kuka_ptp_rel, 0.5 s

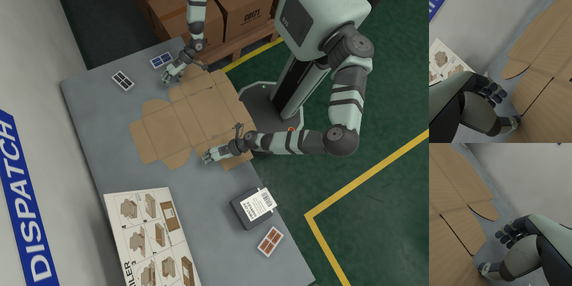R joints 109 18 20 105 -3 47 -34, 572 -143 22, 34 6 -94, 93 17 34, 45, tips 13 11 104, 18 68 106, 4 68 105, -10 68 102. L joints 98 51 38 104 -9 34 -71, 571 241 21, 34 -7 -94, -92 16 -35, 33, tips 13 -16 104, 17 -62 105, 4 -62 105, -10 -63 102. Torso joints 718. Base. Camera 691 459 977, -16 -26 -95, -89 45 3

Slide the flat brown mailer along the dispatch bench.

R: PTP_REL {A1 2.34, A2 2.28, A3 0.76, A4 0.66, A5 0.63, A6 -2.75, A7 -0.70}
R: GRIP(37.0)
R: SET_thumb({thumb_x -0.2, thumb_y 6.4, thumb_z -0.1})
R: SET_index({index_x 0.0, index_y -2.7, index_z 0.0})
R: SET_middle({middle_x 0.0, middle_y -2.5, middle_z 0.0})
R: SET_ring({ring_x 0.0, ring_y -4.8, ring_z 0.0})
L: PTP_REL {A1 1.76, A2 2.49, A3 1.61, A4 2.51, A5 2.54, A6 -0.22, A7 0.28}
L: GRIP(42.4)
L: SET_thumb({thumb_x -1.0, thumb_y 1.2, thumb_z -0.5})
L: SET_index({index_x 0.0, index_y -1.8, index_z -0.2})
L: SET_middle({middle_x 0.0, middle_y -1.4, middle_z 0.3})
L: SET_ring({ring_x 0.0, ring_y -0.9, ring_z 0.0})
SET_torso({t1 2.8})
